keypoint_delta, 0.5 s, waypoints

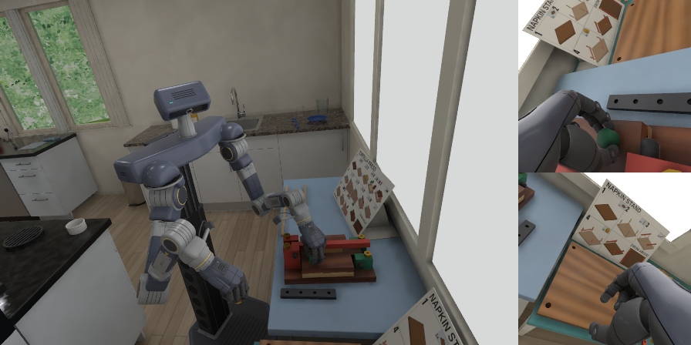R -153 645 571, 0 100 0, 95 0 -32, 18, tips 15 24 125, 16 69 125, 7 44 74, -10 40 66, -22 39 59. L 99 792 848, -1 100 0, -51 -1 86, 21, tips 16 -30 124, 24 -64 126, 6 -67 125, -10 -40 64, -21 -39 58. Base. Camera 887, -6 43 90, 99 13 0

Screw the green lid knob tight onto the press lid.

R500500500504500499495500502t500499500i500500500m500500500r500500500l500500500 L501500501537500485467500513t499490497i499507498m500505498r500500494l500500495 B500500500
